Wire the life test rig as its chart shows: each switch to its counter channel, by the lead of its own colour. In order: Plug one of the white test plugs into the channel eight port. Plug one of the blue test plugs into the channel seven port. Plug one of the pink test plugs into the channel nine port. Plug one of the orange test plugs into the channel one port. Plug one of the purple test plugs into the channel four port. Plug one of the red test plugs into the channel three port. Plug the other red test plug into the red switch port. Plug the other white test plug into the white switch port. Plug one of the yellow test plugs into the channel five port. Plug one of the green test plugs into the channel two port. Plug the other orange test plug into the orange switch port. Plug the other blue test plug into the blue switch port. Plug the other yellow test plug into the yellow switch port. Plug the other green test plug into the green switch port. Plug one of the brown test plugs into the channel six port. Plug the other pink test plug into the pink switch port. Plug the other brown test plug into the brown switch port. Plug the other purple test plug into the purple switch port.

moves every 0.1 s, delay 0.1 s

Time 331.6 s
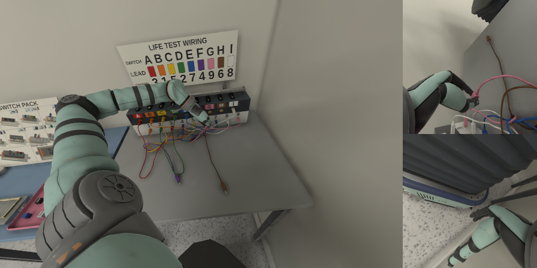C543 R554741177519588456478547585080t513490603i518589604m503590605e537624157 L497596365526592531423500564000t513469604i513450605m506462552e411544328 E541537

L505496510501482499500
L505496509500482500500
L504496509500482500500
L505496509501482500500
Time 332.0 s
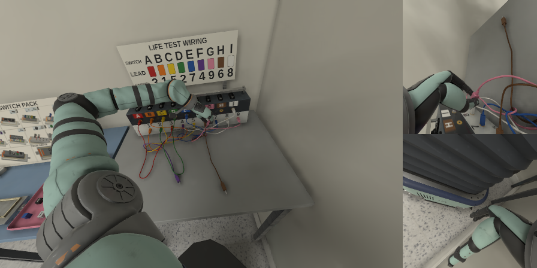C543 R554741177519588456478547585080t513490603i518589604m503590605e537624157 L498595371517592537409500541000t513469604i513450605m506462552e411543328 E541537

L505496509501482500500t501488496
L505495510500482500500
L505495511500482500500
L505497512501483500500
